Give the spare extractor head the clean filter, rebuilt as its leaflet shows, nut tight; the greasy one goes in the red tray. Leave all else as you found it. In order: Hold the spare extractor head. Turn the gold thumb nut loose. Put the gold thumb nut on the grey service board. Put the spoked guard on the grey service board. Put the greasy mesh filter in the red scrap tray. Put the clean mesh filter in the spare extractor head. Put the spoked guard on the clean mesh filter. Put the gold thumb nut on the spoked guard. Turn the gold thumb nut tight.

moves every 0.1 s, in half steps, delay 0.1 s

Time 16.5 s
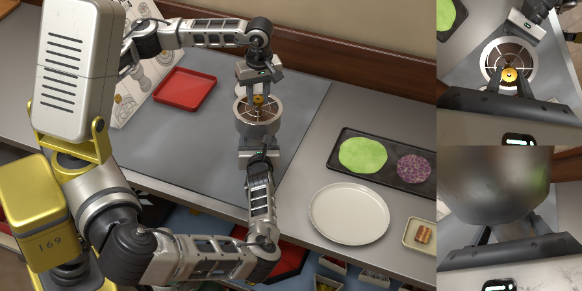C545 R517792551500517598600500500074e511761428 L517758547500600500407500464030e446713559

L500500500500398500500
L500500500500396500500e497488499
L500500500500396500500
L500500500500398500500
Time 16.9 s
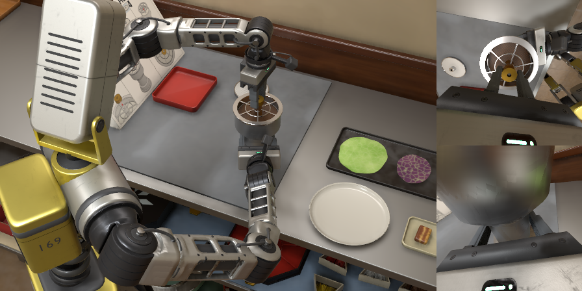C545 R517792551500517598600500500074e511762428 L517758547500600500460500408030e446711559

L500500500500398500500
L500500500500396500500
L500500500500396500500
L500500500500398500500
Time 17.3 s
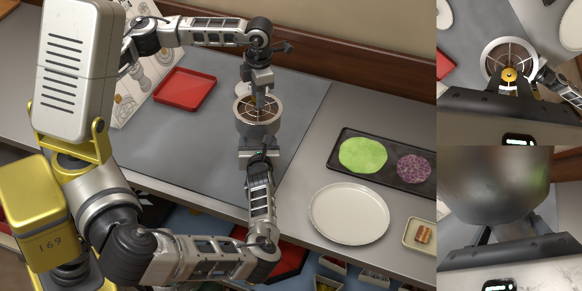C545 R517792551500517598600500500074e511762428 L517758547500600500545500411030e446710559

L500500500500398500500
L500500500500396500500
L500500500500396500500
L500500500500398500500
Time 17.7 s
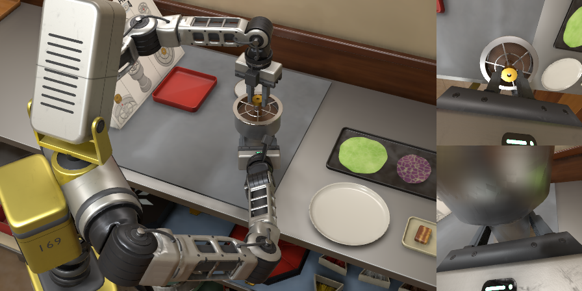C545 R517792551500517598600500500074e511762428 L517758547500600500592500460030e446710559

L500500500500398500500
L500500500500396500500
L500500500500396500500
L500500500500398500500
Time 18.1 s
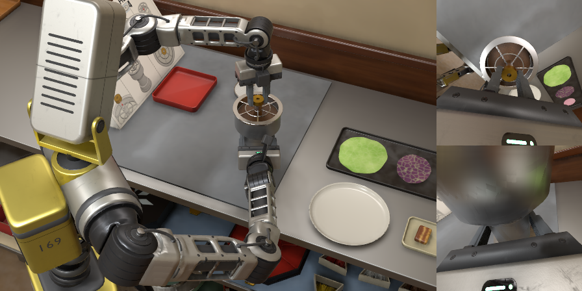C545 R517792551500517598600500500074e511762428 L517758547500600500589500545030e446709559

L500500500500398500500
L500500500500420500500
L500500500500462500500
L500500500500490500500
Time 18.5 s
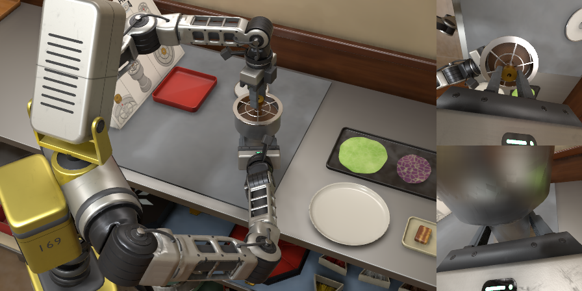C545 R517792551500517598600500500074e511762428 L517758547500600500547500588030e446708559

hold
hold
L500500500500500500516
hold
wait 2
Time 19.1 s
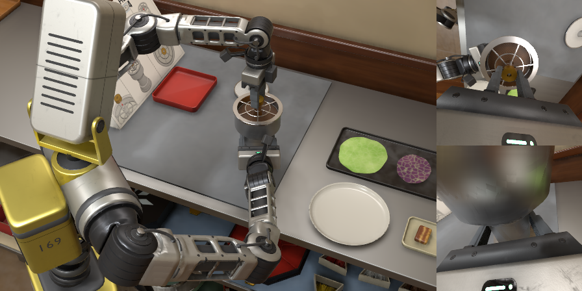C545 R517792551500517598600500500074e511762428 L517758547500600500542500591030e446708559

hold
hold
L500500500500526500500
L500500500500568500500
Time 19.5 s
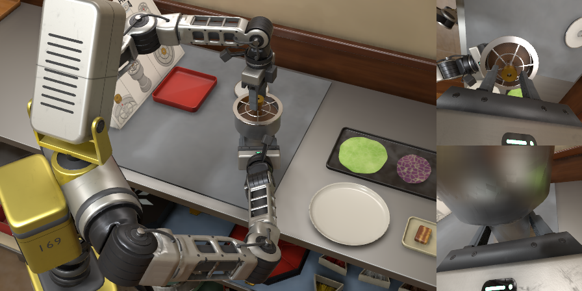C545 R517792551500517598600500500074e511762428 L517758547500600500550500587046e446709559

L501502502500598500500
L501502502500606500500
L500500500500608500500
L500500500500608500500e500498500
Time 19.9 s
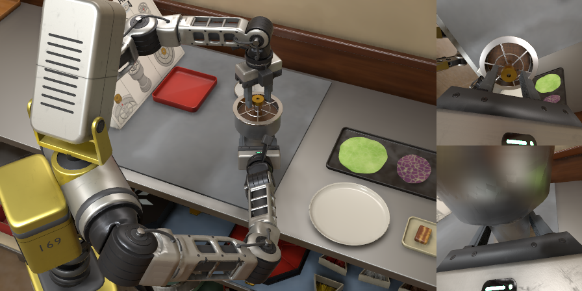C545 R517792551500517598600500500074e511762428 L517758547500600500596500527046e446710559

L500500500500608500500
L500500500500608500500
L500500500500608500500
L500500500500608500500
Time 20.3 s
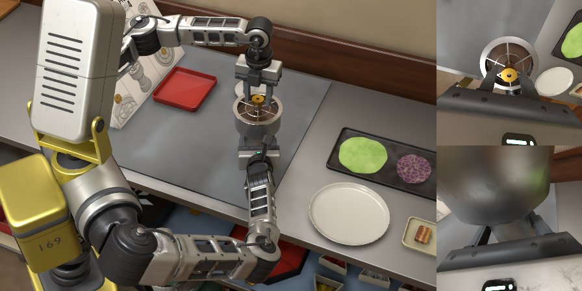C545 R517792551500517598600500500074e511762428 L517758547500600500590500457046e446710559

L500500500500608500500
L500500500500608500500
L500500500500606500500
L500500500500606500500
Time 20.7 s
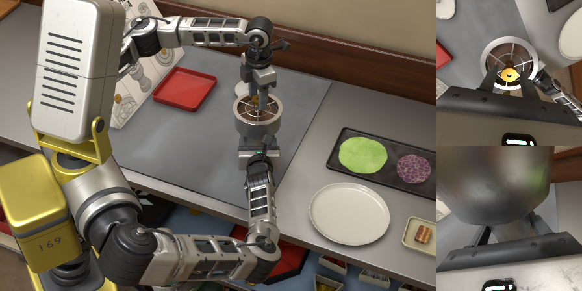C545 R517792551500517598600500500074e511762428 L517758547500600500530500404046e446711559

L500500500500608500500
L500500500500608500500
L500500500500608500500
L500500500500608500500
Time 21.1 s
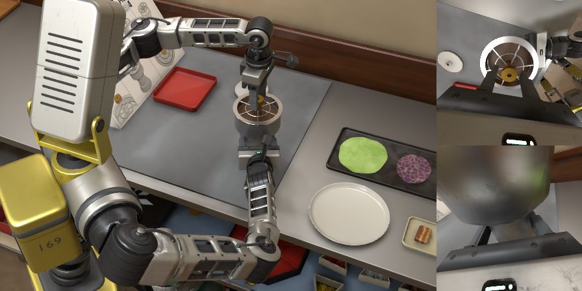C545 R517792551500517598600500500074e511762428 L517758547500600500450500413046e446712559

L500500500500608500500
L500500500500608500500
L500500500500608500500
L500502500500608500500
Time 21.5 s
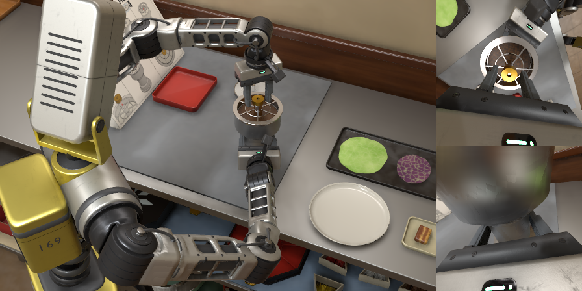C545 R517792551500517598600500500074e511762428 L517758547500600500403500478046e446713559

L500502500500608500500
L500500500500608500500
L500498500500606500500
L500500500501606502500
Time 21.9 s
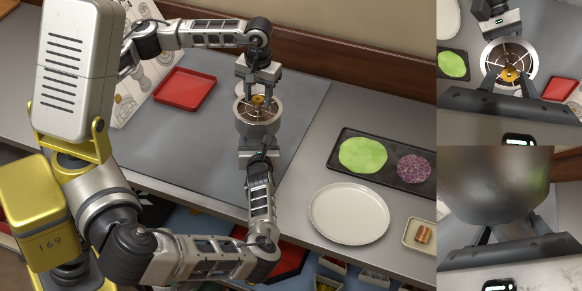C545 R517792551500517598600500500074e511762428 L517758547501600500423500564046e446714559

L500500500501608502500e499494498
L502500499500608500500
L500500500500584500500
L500502500500540500500
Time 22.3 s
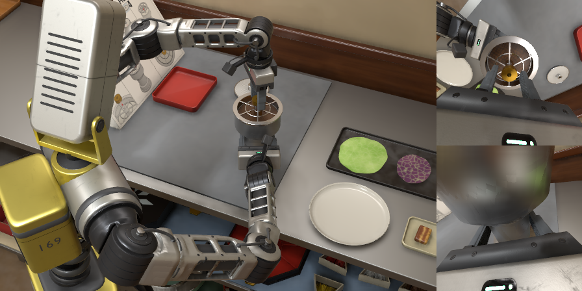C545 R517792551500517598600500500074e511762428 L517758547500600500482500598046e446713559

hold
hold
L500500500500500500460
L500500500500500500460
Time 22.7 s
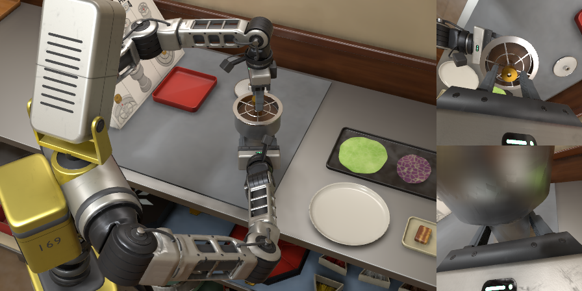C545 R517792551500517598600500500074e511762428 L517758547500600500492500600046e446713559

L500500500500500500460
hold
L500500500500492500500
L500500500500454500500
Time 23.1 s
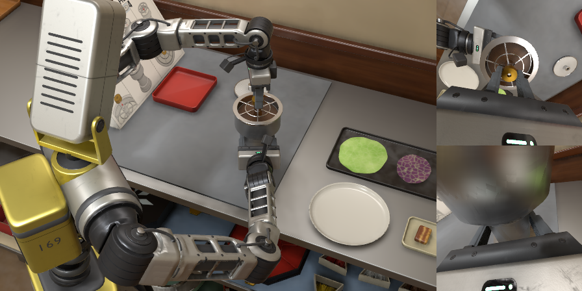C545 R517792551500517598600500500074e511762428 L517758547500600500492500600030e446713559

L500500500500414500500
L500500500500396500500
L500500500500392500500
L500500500500392500500
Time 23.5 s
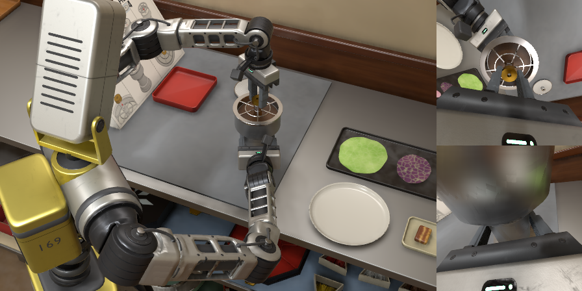C545 R517792551500517598600500500074e511762428 L517758547500600500426500567030e446713559

L500500500500392500500
L500500500500392500500
L500500500500392500500
L500500500500392500500
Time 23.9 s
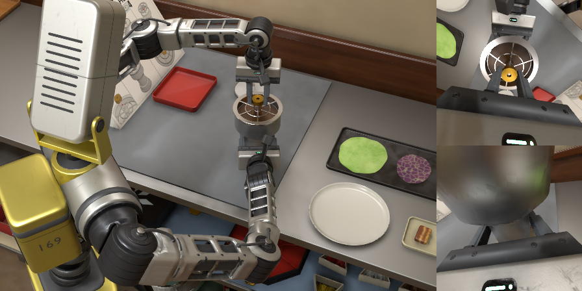C545 R517792551500517598600500500074e511762428 L517758547500600500400500502030e446713559

L500500500500392500500
L500500500500392500500e496490500
L500500500500392500500
L500500500500392500500
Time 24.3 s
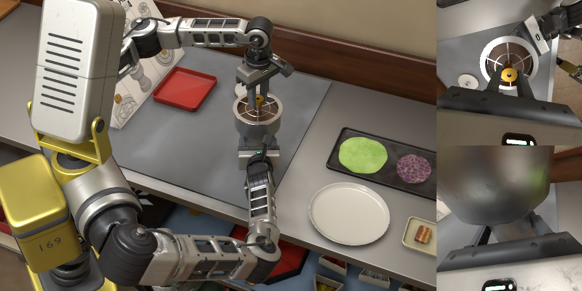C545 R517792551500517598600500500074e511762428 L517758547500600500430500428030e446712559

L500500500500392500500
L500500500500392500500
L500500500500392500500
L500500500500392500500
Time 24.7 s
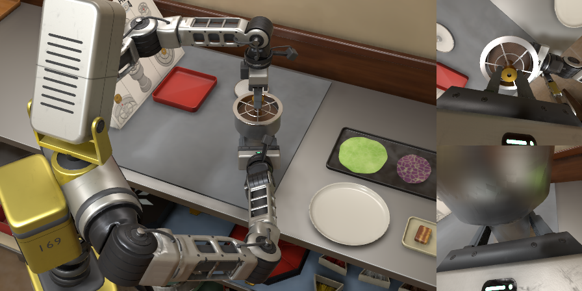C545 R517792551500517598600500500074e511762428 L517758547500600500516500401030e446711559

L501500502500392500500
L501500502500392500500
L501500502500392500500
L500500500500392500500
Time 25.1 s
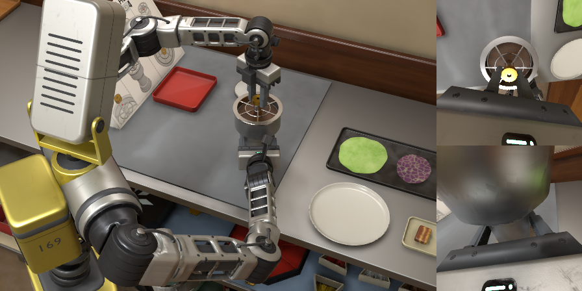C545 R517792551500517598600500500074e511762428 L517758547500600500577500436030e446711559

L500500500500392500500
L501500502500392500500
L501500502500392500500
L501500502500392500500
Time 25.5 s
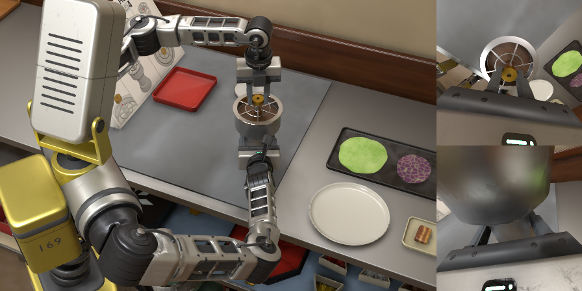C545 R517792551500517598600500500074e511762428 L517758547500600500597500523030e446710559

L500500500500392500500e497486499
L500500500500392500500
L500500500500400500500
L500500500500438500500
